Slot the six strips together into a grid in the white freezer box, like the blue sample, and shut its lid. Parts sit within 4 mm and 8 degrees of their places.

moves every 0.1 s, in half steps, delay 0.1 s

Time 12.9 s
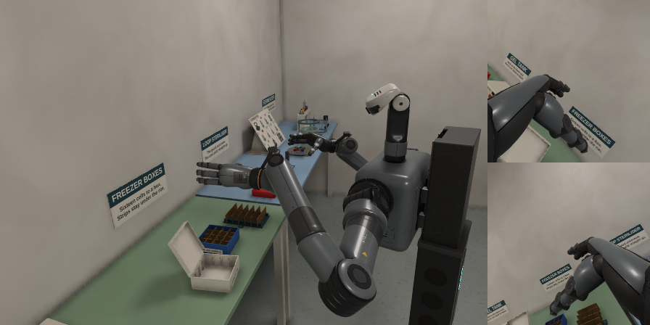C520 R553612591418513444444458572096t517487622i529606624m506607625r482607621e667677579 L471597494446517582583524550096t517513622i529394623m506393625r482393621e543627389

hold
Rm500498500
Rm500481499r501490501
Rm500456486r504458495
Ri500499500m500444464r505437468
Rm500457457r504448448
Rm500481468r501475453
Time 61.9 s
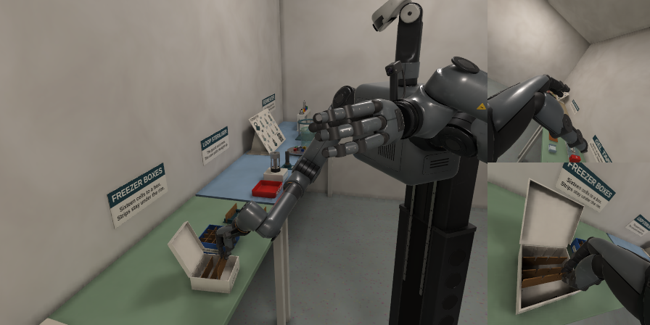C520 R471675491487599499438493578000t516539623i524550624m506545563r486543556e550622541 L526539372402517506510524597096t517513622i529394623m506393625r482393621e653569366

R500510504494500501500
R499510503
R501510502497500502500
R501508502
hold
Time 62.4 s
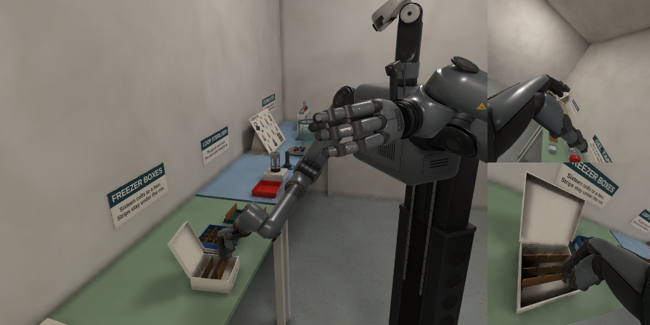C520 R471678492486599494438496578000t516539623i524550624m506545563r486543556e551623543 L526539372402517506510524597096t517513622i529394623m506393625r482393621e653569366

hold
hold
R501506502499500498500
R501512502
R500516500
R500520500
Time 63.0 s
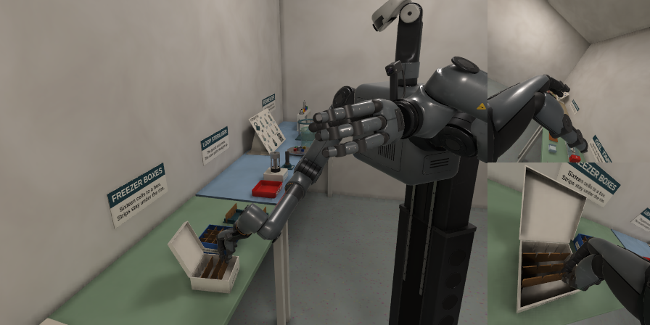C520 R471679492487599494438497578000t516539623i524550624m506545563r486543556e552623543 L526539372402517506510524597096t517513622i529394623m506393625r482393621e653569366

R500522500
R502522499
R502518499
R500514500
R498508501
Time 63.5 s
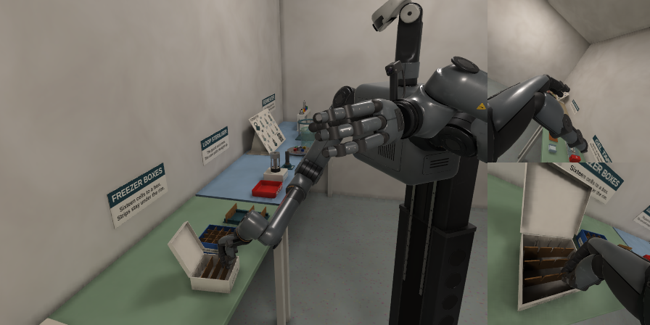C520 R471685492487599494438497578000t516539623i524550624m506545563r486543556e552623541 L526539372402517506510524597096t517513622i529394623m506393625r482393621e653569366

R500502500
hold
hold
R500502500500502500500t503511496i499491496
Rt501504499i500497499
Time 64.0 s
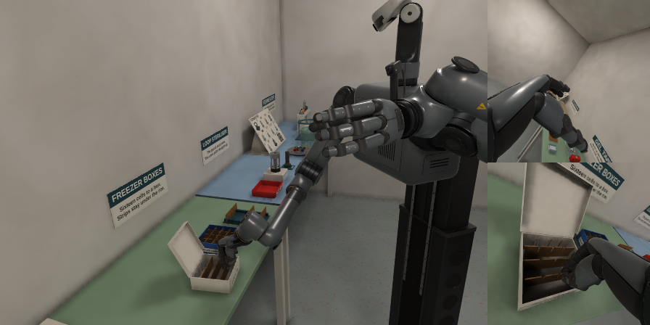C520 R471686492487599494438496578000t516539623i524550624m506545563r486543556e552623541 L526539372402517506510524597096t517513622i529394623m506393625r482393621e653569366

Rt500499500i500501500
Rt500498500i500501500
Rt500498500i500501500
Rt500498500i500502500
Rt501495500i501506500m500500502r500499502
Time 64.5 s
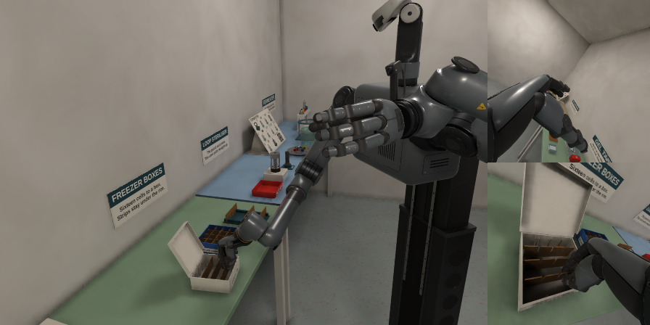C520 R471686492487599494438497579000t516537623i524552625m506545563r486543556e552623541 L526539372402517506510524597096t517513622i529394623m506393625r482393621e653569366

Rt501495500i501507499m500499506r500499505
Rt501497500i501505500m500498507r500499505
Rt501500500m500499507r500499505
Rm500500506r500499505
R498498501r500499504
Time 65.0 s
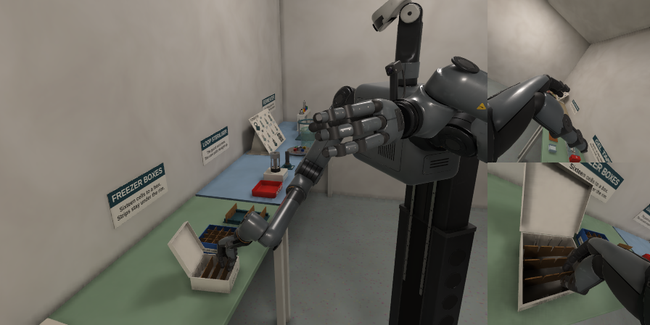C520 R471686492487599494438496579002t517533623i525559625m506543571r487541562e552623541 L526539372402517506510524597096t517513622i529394623m506393625r482393621e653569366

R500494500r500499503
R500484500m500500501e494496510
R503470501
R506454503r500500501
R515448510499500503500
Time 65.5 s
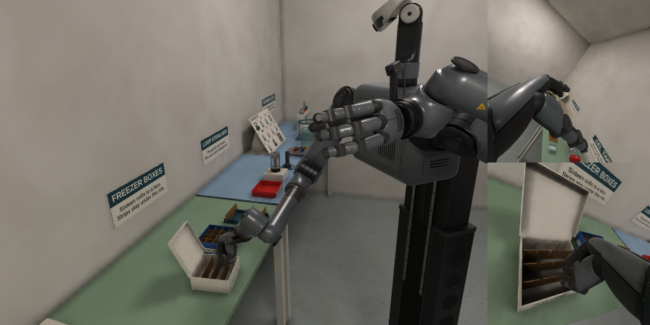C520 R471681492487599494438497579001t517534623i525559625m506543574r487540566e552623542 L526539372402517506510524597096t517513622i529394623m506393625r482393621e653569366

R527460542497502511500
R536478574494504522500
R539492586494504529500e562502596
R537500587494506534500e565492592
R536504586498506536500e566486582
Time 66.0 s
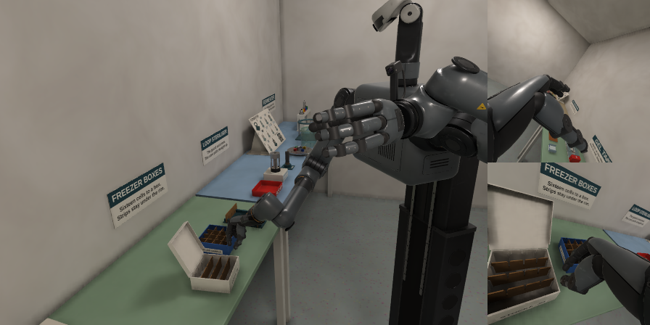C520 R479673507469595491442489580001t517534623i525559625m506543575r487540567e562624559 L526539372402516506510524597096t517513622i529394623m506393625r482393621e653569366

R538506585501506537500e562482575
R538506585502506536500e557478566
R538506585504508535500e551476556
R538504589509508527500e543474549
R536504594513508514500e538470545
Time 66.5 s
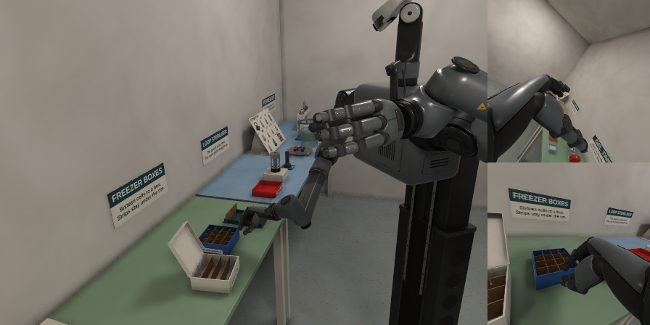C520 R490673534438578497455467583001t517534623i525559625m506543575r487540567e581617582 L526539372402517506510524597096t517513622i529394623m506393625r482393621e653569366

R533500592512510493500e531466545
R529498585511510475500e521462544
R526498580509508467500
R525498578507506464500
R524498581503506461500
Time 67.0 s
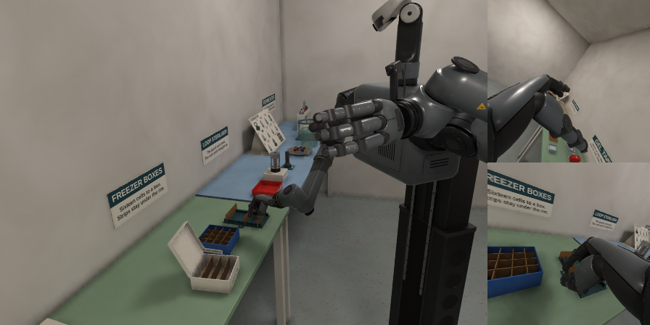C520 R498673556452588507455468583001t517534623i525559625m506543575r487540567e587609592 L526539372402517506510524597096t517513622i529394623m506393625r482393621e653569366

R525498583499506463500e508442542
R526500584496506465500e506434543
R527500586494506466500
R525504578495504475500
R522512566496504486500
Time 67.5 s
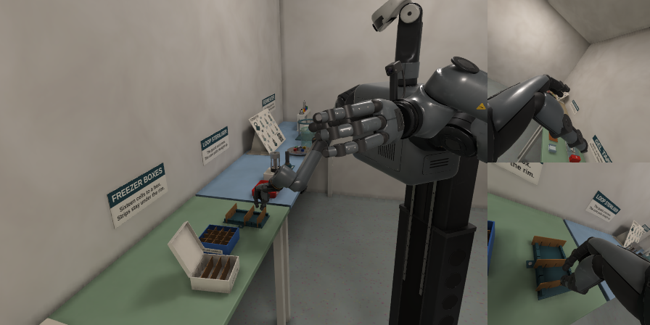C520 R507674581485599505451488586001t517534623i525559625m506543575r487540567e591589604 L526539372402517506510524597096t517513622i529394623m506393625r482393621e653569366

R514522540498502492500
R505528513
R501520502
hold
hold
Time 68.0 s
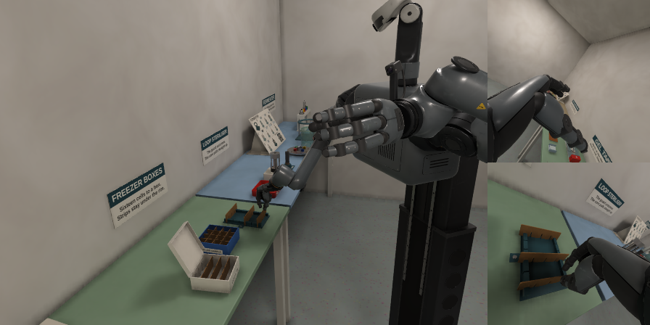C520 R509679586489599504451491587001t517534623i525559625m506543575r487540567e592589605 L525539372402517506510524597096t517513622i529394623m506393625r482393621e653569366

hold
R499508498
R498518497503502501500
R499520498e492514493
R498516501
R500516500
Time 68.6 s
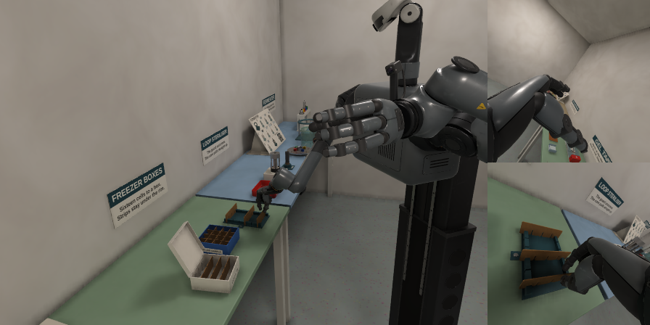C520 R509682585489599506452489587001t517534623i525559625m506543575r487540567e591592603 L526539372402517506510524597096t517513622i529394623m506393625r482393621e653569366

R502514499
R500508500
hold
R500500500
hold
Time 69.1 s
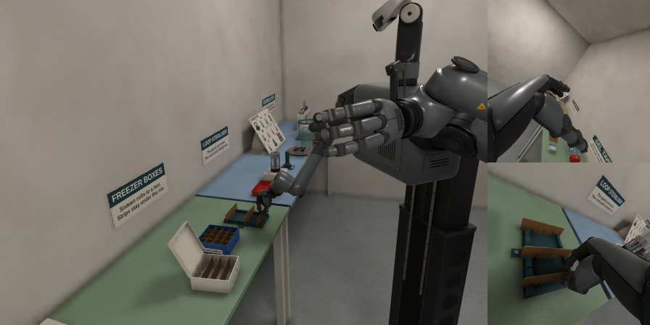C520 R508685586489599506452489587001t517534623i525559625m506543575r487540567e591593603 L526539372402517506510524597096t517513622i529394623m506393625r482393621e653569366

Rt500501500i500498500
Rt500503500i500496500
Ri500496500
Rt500503500i500495500
Rt500503500i500495500
Rt500503501i500495500
Rt500501501
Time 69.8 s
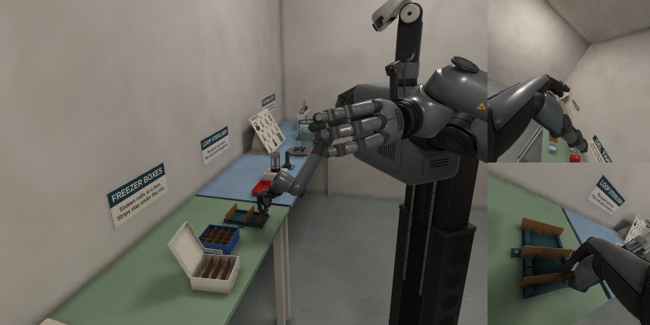C520 R509685586489599506452489587000t517537623i524554625m506543575r487540567e591593603 L526539372402517506510524597096t517513622i529394623m506393625r482393621e653569366

Rt500504499i499494498r500500499
Rt501509496i499490495m500500497r500500497
Rt502514494i499487493
R500498500i499488494m500500497r500500497
R500486500t503513495i499487495m500500497r500500497
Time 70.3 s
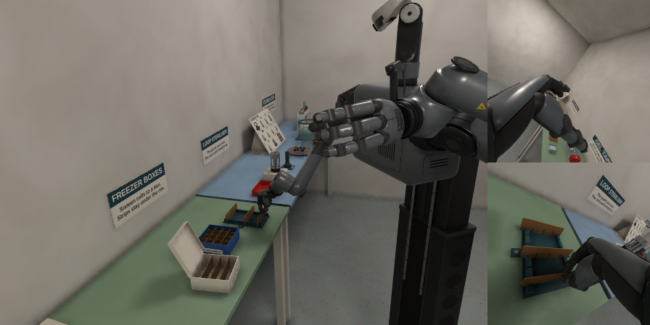C520 R509685586489599506452489587000t516539623i524550624m506544572r487540564e591593603 L526539372402517506510524597096t517513622i529394623m506393625r482393621e653569366

R500474500m500500497r500500497
R500462500t503512496m500500497r500500497
R500454500m500500497r500500497
R500452500e499464514
R500458500t503513495m500500497r500501497
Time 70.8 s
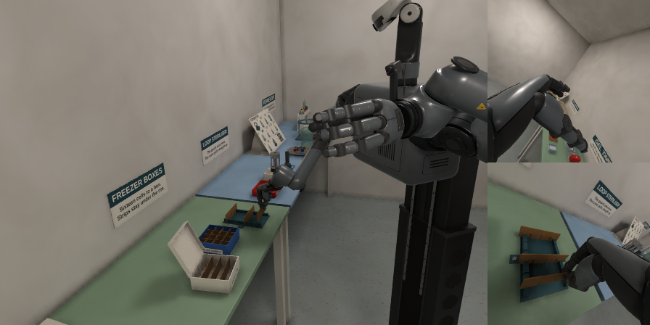C520 R508676586489599506452489587000t516539623i524550625m506544568r487540560e592588605 L526539372402517506510524597096t517513622i529394623m506393625r482393621e653569366

R500474500
hold
Rm500501498r500501499
hold
R499498498
R495486491
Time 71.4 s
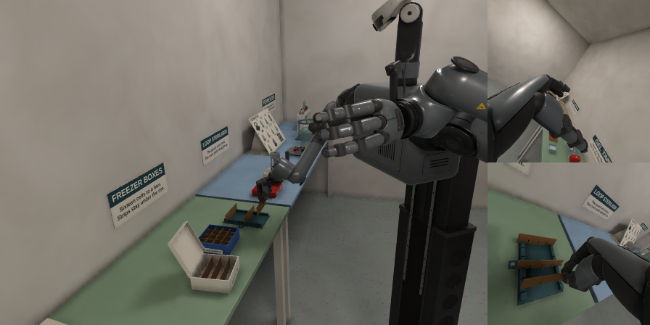C520 R509671586489599506452489587000t516539623i524550625m506545564r487542557e592584607 L526539372402517506510524597096t517513622i529394623m506393625r482393621e653568366

R490476483500498500500
R484470468503492505500
R478468455506486510500
R476478451508480514500e485508497
R476490451508474518500t504513495i499487494r500501500e488512495
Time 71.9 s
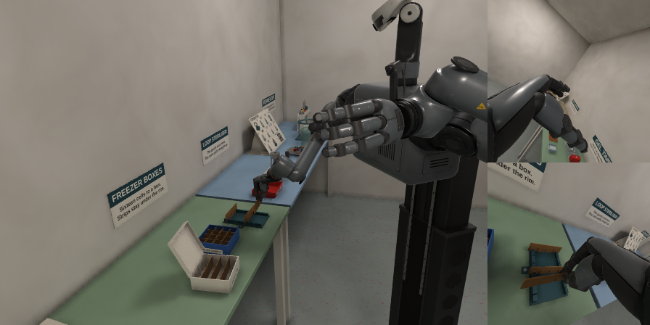C520 R503663576481598508445482581000t516539623i524550625m506545564r487542557e589585606 L526539372402517506510524597096t517513622i529394623m506393625r482393621e653568366

R479498452509472520500e492516493
R480500454509474520500e492518493
R479498452508472521500
R479498452508472521500
R479498452509474520500
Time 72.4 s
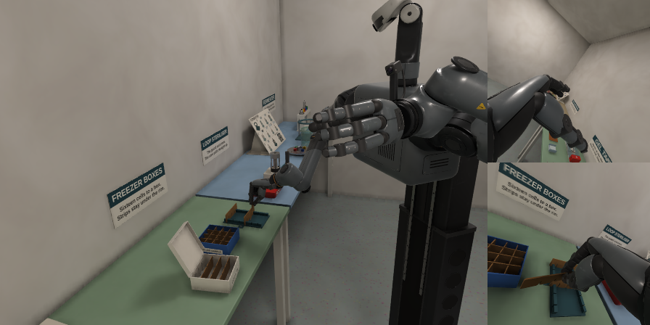C520 R497662564463592510432466564000t516539623i524550624m506545564r486543557e587589604 L526539372402517506510524597096t517513622i529394623m506393625r482393621e653569366

R477498453510474522500
R478496455509472523500
R478496455508472521500
R478498455508474521500
R477498453508474521500e478512490
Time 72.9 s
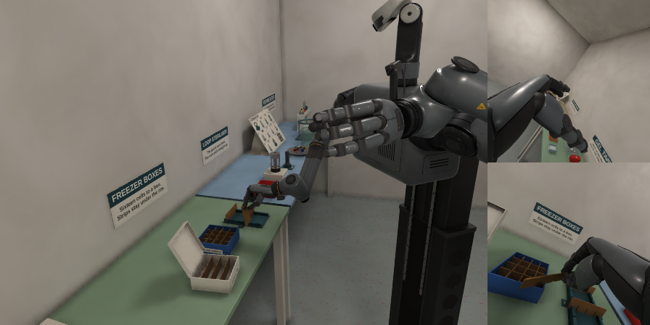C520 R490661551443582506427446542000t516539623i524550624m506545564r486543557e584595601 L526539372402517506510524597096t517513622i529394623m506393625r482393621e653569366

R475496450510470517500
R472494444512468512500t505514495
R471494445509470499500
R470494448509470488500
R470494448511472482500
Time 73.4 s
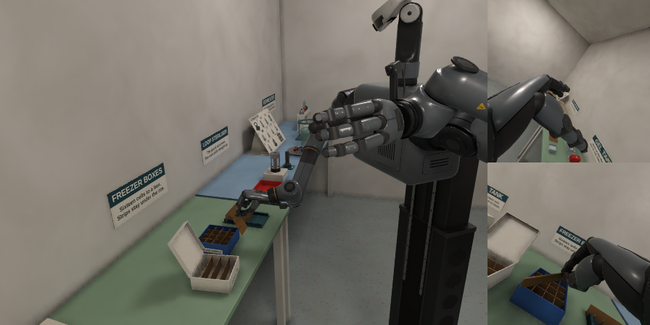C520 R482660535437578495422438512000t516539623i524550624m506545564r486543557e575597599 L526539372402517506510524597096t517513622i529394623m506393625r482393621e653568366

R471496450510472481500
R472496452509472479500
R473498453509474479500
R473500453509474479500e448480491
R473502453510472478500
